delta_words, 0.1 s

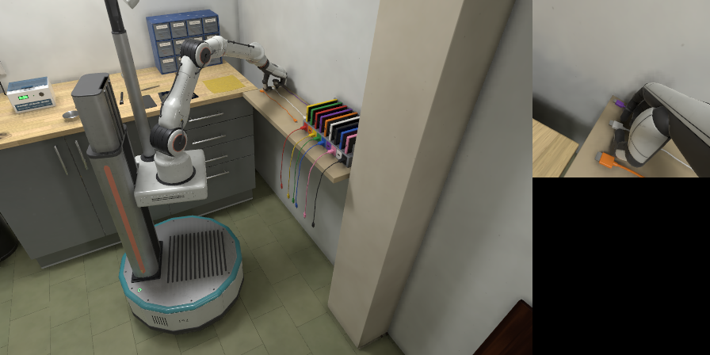R 35 826 1856, -3 99 15, 88 -4 47, 9, tips 24 45 154, 25 89 157, 9 61 103, -14 58 89, -31 56 81. Base. Camera 1728, -1 61 79, 100 1 0

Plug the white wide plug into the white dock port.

R up 3 open 1t500500500i500500500m500501503r500500503l501500502 B500500500
